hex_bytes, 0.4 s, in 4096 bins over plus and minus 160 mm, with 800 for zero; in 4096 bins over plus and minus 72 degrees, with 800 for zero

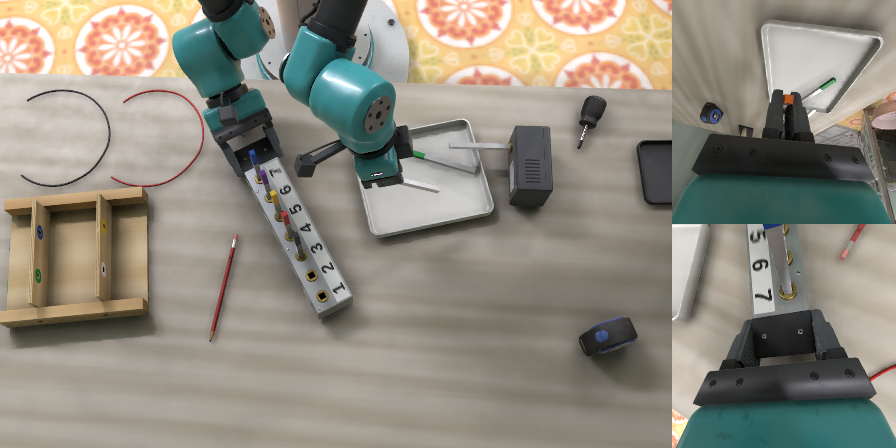R -166 1114 506, 37 59 -71, -89 0 -46, 60. L 42 1012 433, 25 96 -10, -5 12 99, 7. Camera 1140, -3 94 33, 100 3 0

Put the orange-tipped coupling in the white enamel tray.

80080180080080080077F6B6A85A658895A4A09FF4
